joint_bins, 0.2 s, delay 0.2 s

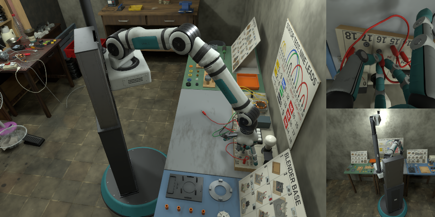R joints 48 69 70 15 40 -79, 522 -455 69, 14 9 -99, 93 33 16, 6, tips 0 -10 144, 97 -32 142, 8 10 145, -7 7 144, -89 -29 145. Torso joints 840. Base. Camera -13 -1097 1017, 17 74 -66, 96 -28 -7

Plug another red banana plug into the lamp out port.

128 130 126 128 128 128 18 128 128 128 128 128 128 128 128 128 128 128 128 128 128 128 128 128 128 128
